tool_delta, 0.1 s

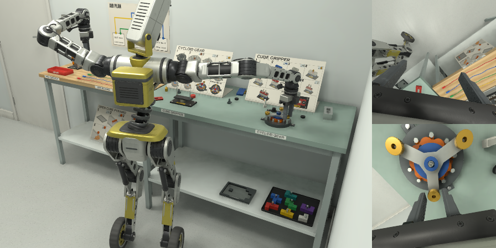R 527 713 1593, 0 100 0, 77 0 63, 33. L -578 461 1951, 0 100 0, -18 0 98, 110. Base. Camera 778, 0 43 90, 100 0 0

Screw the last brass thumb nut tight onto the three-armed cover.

R500500500500500500468 B500500500
